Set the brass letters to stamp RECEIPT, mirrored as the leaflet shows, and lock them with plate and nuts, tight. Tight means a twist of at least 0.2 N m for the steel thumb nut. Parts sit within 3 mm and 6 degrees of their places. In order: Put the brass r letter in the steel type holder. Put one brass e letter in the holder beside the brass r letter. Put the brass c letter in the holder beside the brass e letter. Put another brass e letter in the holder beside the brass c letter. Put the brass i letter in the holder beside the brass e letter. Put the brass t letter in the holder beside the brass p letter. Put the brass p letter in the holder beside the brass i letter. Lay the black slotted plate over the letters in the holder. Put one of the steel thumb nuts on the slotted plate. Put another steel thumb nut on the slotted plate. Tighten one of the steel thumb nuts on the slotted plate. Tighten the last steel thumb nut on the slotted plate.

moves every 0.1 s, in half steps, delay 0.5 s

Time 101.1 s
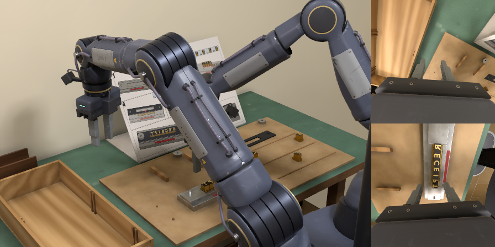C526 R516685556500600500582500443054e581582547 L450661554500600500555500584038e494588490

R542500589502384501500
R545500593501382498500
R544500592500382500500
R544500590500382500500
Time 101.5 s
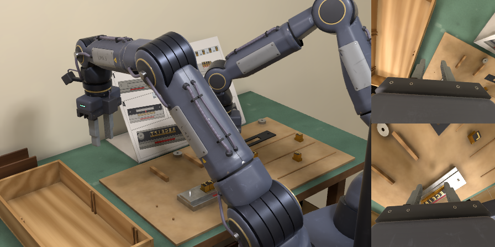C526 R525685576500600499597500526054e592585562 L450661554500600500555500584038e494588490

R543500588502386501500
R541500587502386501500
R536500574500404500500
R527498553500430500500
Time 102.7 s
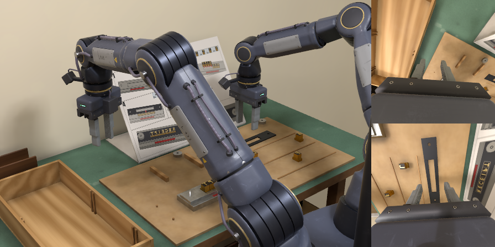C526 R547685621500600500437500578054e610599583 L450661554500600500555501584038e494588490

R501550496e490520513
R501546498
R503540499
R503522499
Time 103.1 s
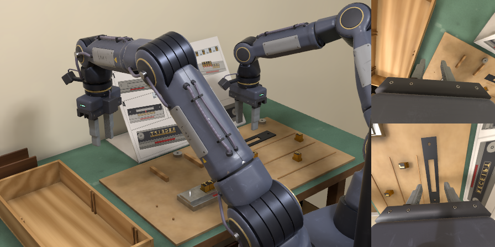C526 R547688621500600500437500578054e610601585 L450661554500600500555501584038e494588490

R501508498499500502482
hold
R501500498500500500500
hold
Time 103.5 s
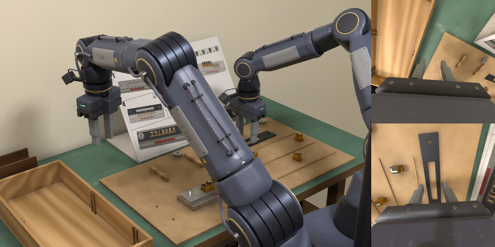C526 R547699620501600500437500578047e609605588 L450661554500600500555501584038e494588490

R501496498
R501480498
R501460498
R501442496
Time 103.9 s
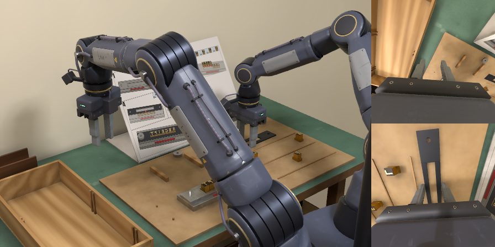C526 R547700621500600500437500578039e609605588 L450661554500600500555501584038e494588490

R497434490
R487446461
R475466426
R468484400
R464496389500502500500
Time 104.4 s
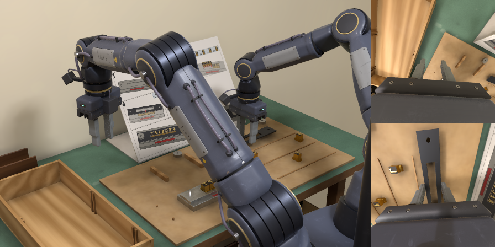C526 R547693620500600500437500578039e610602586 L450661554500600500555501584038e494588490

R461502384
R463502387500502500500
R463502387
R464502387498502499500
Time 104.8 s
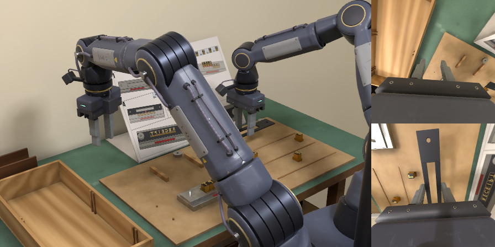C526 R542686607500600500437500578039e609595580 L450661554500600500555501584038e494588490

R464504389
R465504396499502502500e458500481
R474500417
R484500442
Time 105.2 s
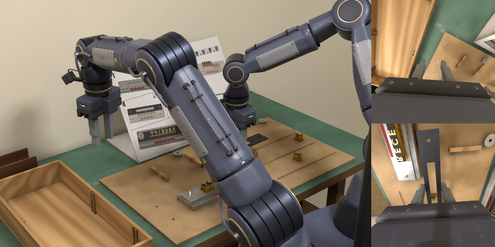C526 R533687582500600501439499579039e602591574 L450661554500600500555501584038e494588490

R493498474
R499498491
hold
hold
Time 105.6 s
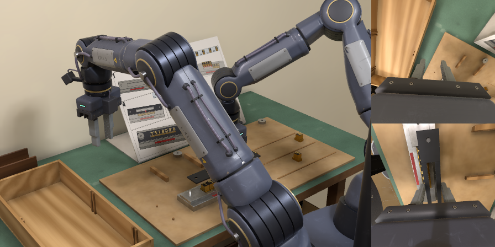C526 R526688561500600501440500580039e593590570 L450661554500600500555501584038e494588490

R496502494
R491506490
R492508493
R499508497
R503508499
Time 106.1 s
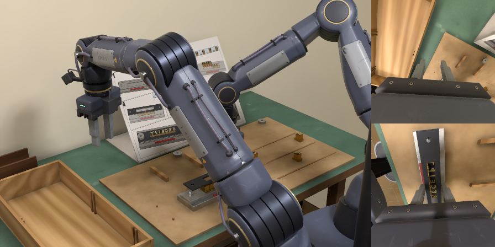C526 R524688557500600500440500580039e592590569 L450661554500600500555500584038e494588490

R503510499
R503512499
R503514499
R503512499
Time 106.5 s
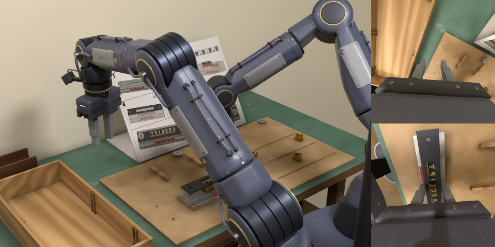C526 R523690556500600500440500580039e589591569 L450661554500600500555500584038e494588490

R501508498
R501504498
hold
hold
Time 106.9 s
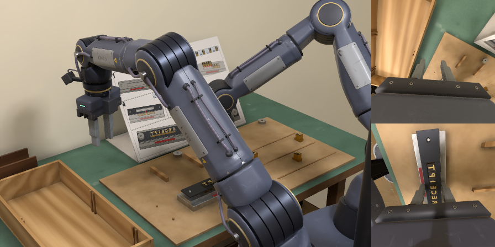C526 R523693556500600500440500580039e588592569 L450661554500600500555500584038e494588490

R502502501500500500510
hold
hold
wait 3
L509500505500498500500
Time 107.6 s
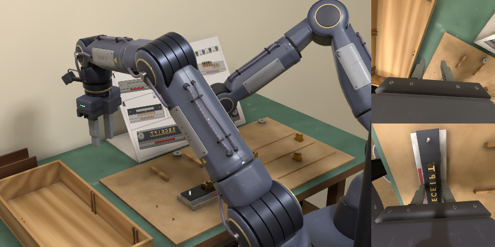C526 R523694556500600500440500580039e587593569 L450661554500600500555500584038e494588490

L521508519500494500500
R503486499 L538520540500492500500
R503466499 L554530560500488500500
R509454516500500500488 L568536574500486500500
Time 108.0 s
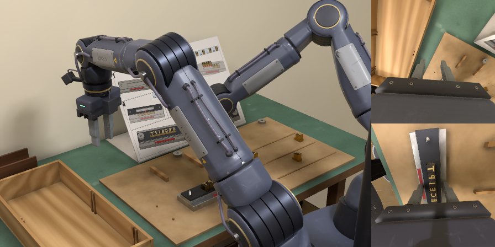C526 R523695556500600500440500580049e587593570 L450661554500600500555500584038e494588490

R522454549 L574538580502484501500
R535468582 L575540583502484501500
R541486604 L575540583500484500500
R545498612 L574542580500484500500
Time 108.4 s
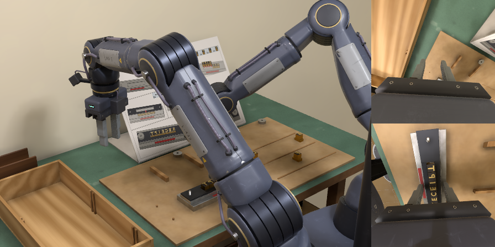C526 R523692556500600500440500580049e589592569 L457666562500600499549500587038e496590496

R548502615 L574542580502484501500
R546504612 L571538577502484501500
R545502612 L569538576500484500500
R546502614 L560534566500486500500
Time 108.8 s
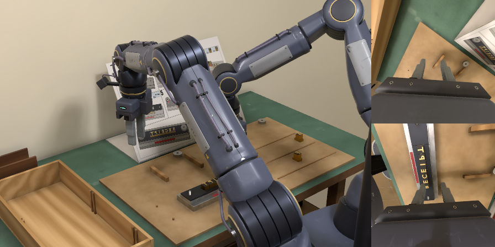C526 R529685572500600500440500580037e599590572 L473674580500600499539501592038e502596509

R544502614 L542524546502490501500
R544502614e520536536 L527512525
R545502612 L510504508
R545502612 L503500499501500498500
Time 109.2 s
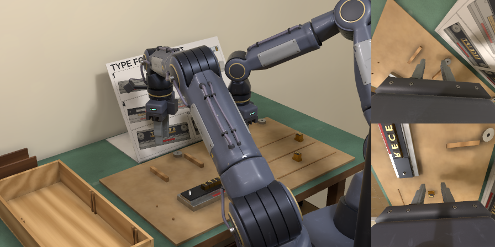C526 R539686597500600500440500580037e607593577 L488683597500600499527501596038e510607524

R543502611
R543502609
R543502609
R535500591 L499498497
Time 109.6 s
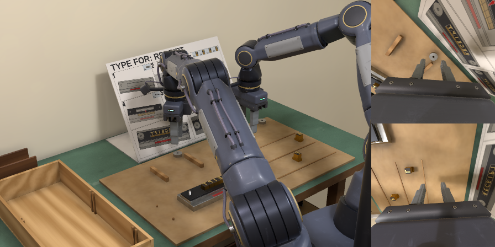C526 R549686622500600499440501580037e612600584 L495687604499600500522501597038e513613529

R527500568
R516500536
R506498513
hold
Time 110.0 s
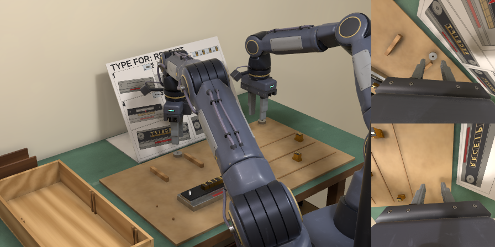C526 R559687646500600499440501580037e612610591 L495687604500600500522500597038e513614529

hold
hold
hold
hold
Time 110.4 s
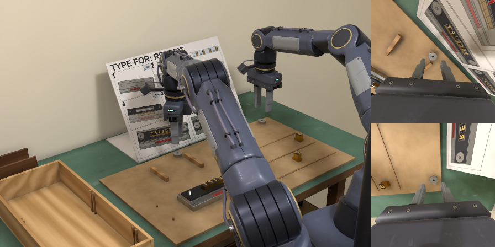C526 R563688657500600500440500580037e610616594 L495687604500600500522500597038e513614529

R498496495 L498498495
R496496494
hold
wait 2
R501514498 L501514496
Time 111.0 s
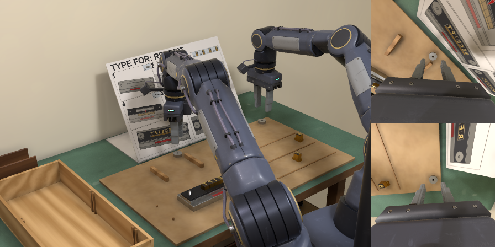C526 R563687657500600500440500580037e609616594 L495687604500600500522500597038e513614529

R501528498 L501528496
R501538498 L501538498
R499540497 L499540497
R501536496 L500538496
R501528496 L501530496
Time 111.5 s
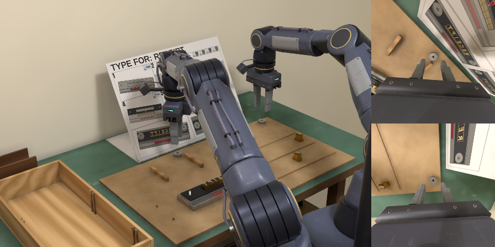C526 R562687656500600500440500580037e609616594 L495687604500600500522500597038e513614529

R499516497 L501516498
R499506497500500500478 L499506497500500500477
L499500497
hold
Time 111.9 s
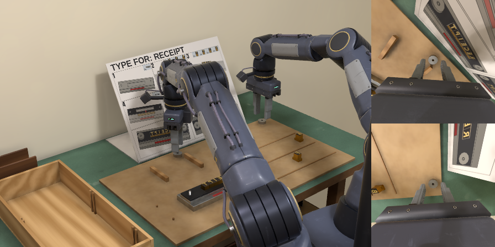C526 R563696657500600500440500580037e609619596 L495696604500600499522501597038e512617530

hold
hold
hold
R501496498 L501494496
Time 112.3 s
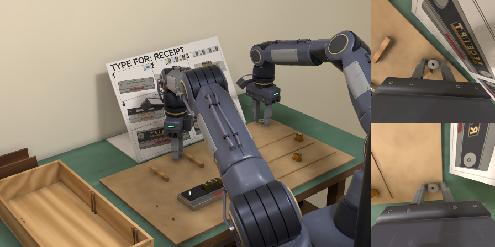C526 R563700657500600500440500580037e609621596 L495699604500600499522501597038e512618531

R501478498 L501478496
R500458494 L500456494502496501500
R496436481502492501500 L502438477502482501500
R493430463500480500500 L507434455500464500500
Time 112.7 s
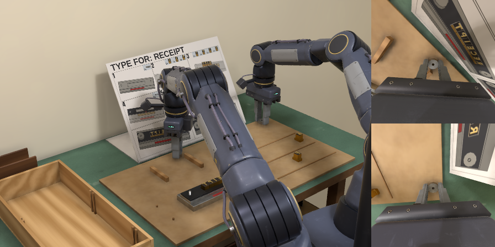C526 R563699657500600500440500580024e609621596 L495700604500600499522501597025e512618531

R487448433500464500500 L510456425500438500500
R482474407500448500500e534450474 L514484398498416499500
R482486392500438500500e536456473 L517500384498404499500
R481490383500432500500 L517504378500396500500
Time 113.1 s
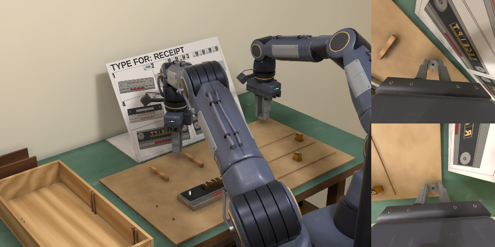C526 R562690655500600500437500577024e610616594 L495690601500600500513500599025e513612528

R481490379498432499500 L519504374500392500500
R479490382498434499500 L518502376498394499500
R479492382498432499500 L517502378498396499500
R478492380500430500500 L519504381498398499500
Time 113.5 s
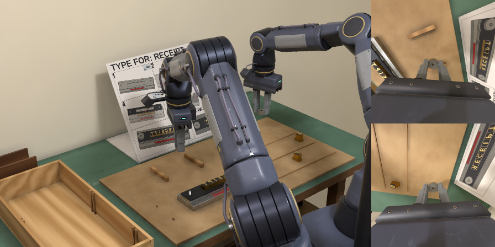C526 R558684635500600501411500546024e617605588 L498687580500600500452500588025e517593515

R480490385500434500500 L515502405498420499500
R481490390498438499500 L509502433498442499500
R485492411497450501500 L504500463498468499500
R490496438499466502500
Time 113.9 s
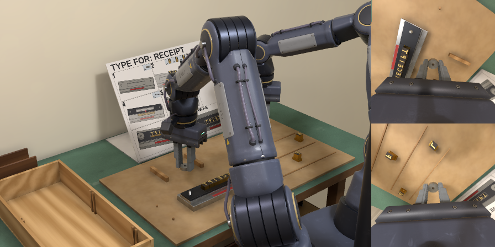C526 R554683610501600500400501497024e621596582 L502687554500600500404500528025e525580500

R494496466500480500500
R498498489
hold
R501498498
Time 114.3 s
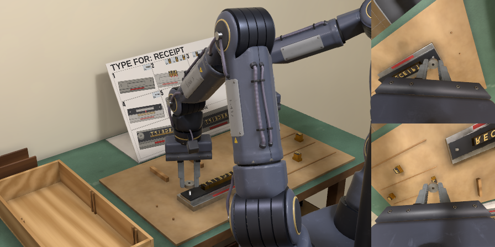C526 R550681590500600500409500459024e621592577 L503688542501600500400501492025e530575492

hold
hold
hold
R503500499
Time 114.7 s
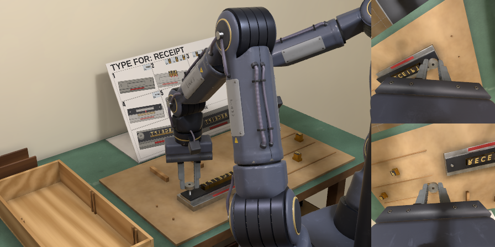C526 R549681586500600500413500451024e621592577 L503688542501600499400501491025e530575492

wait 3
L501504496
L501510496
L501512498
L501510498
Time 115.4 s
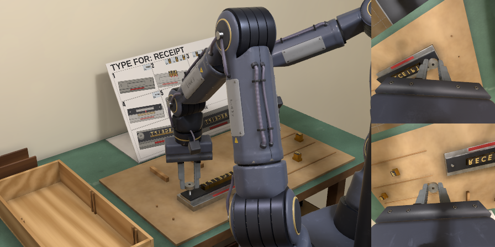C526 R550681586500600500413500452024e621591577 L503688542501600499400501492025e530575492

L501510498
L501510498
hold
hold
R491504484
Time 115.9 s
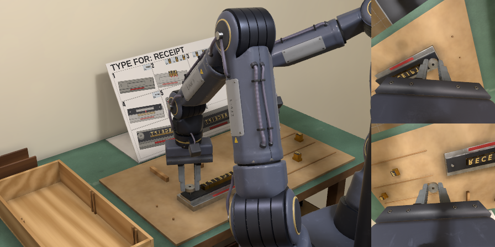C526 R550681586500600500412500452024e621591577 L503690542501600499400501492025e530576493

R483512466
R474520445
R469526432e459512512
R470524439
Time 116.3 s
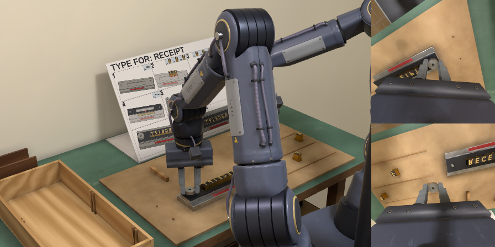C526 R550681586500600500412500452024e621591577 L503692542501600500400501492025e530576494

R480516458
R490508477
hold
hold
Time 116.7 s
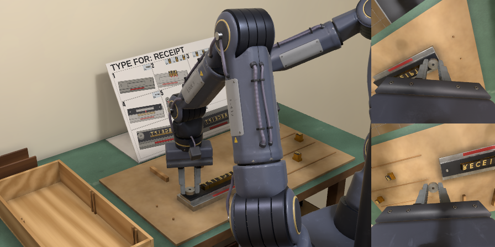C526 R544686576500600500412501452024e615593578 L503692542501600500400501492025e530576494

hold
R501504496
R501508496
R501510496
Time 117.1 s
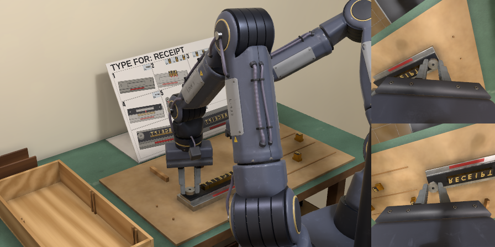C526 R542688570500600500412500452024e611594579 L503692542501600500400501492025e530576494

R501510498
R501510498
R501510498
hold
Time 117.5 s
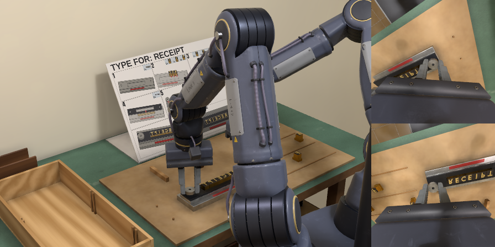C526 R542689570500600500413500452024e610594579 L503692542501600500400501492025e530576494

hold
R501500498500534500500 L501502498502532501500
R501500498500570500500 L501502498502568501500
R501502498500596500500 L501502498500596500500
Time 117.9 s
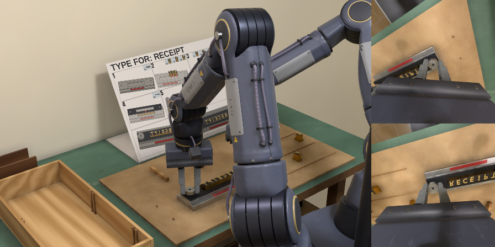C526 R542692570500600500412500452024e609595580 L503692542501600500400501492025e530576494

R501500498500612500500 L501502498500614500500
R501500498500616500500 L501502498500618500500
R501500498500620500500 L501502498500622500500
R503500497500620500500 L501502496500622500500
